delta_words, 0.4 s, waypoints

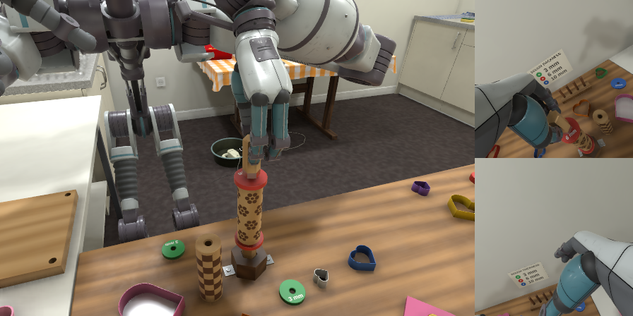R -200 73 322, 77 63 -11, -11 -4 -99, 119, tips 21 -14 152, 30 130 154, 6 130 155. L 32 239 414, 0 100 0, -35 0 94, 21, tips 21 -37 153, 34 -79 155, 9 -77 154. Camera 539, 0 54 84, 100 -1 0

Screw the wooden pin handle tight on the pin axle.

R right 1 tipaway 0 L right 2 up 1 away 1 cw 44 close 19t502487497i499507498m500503498
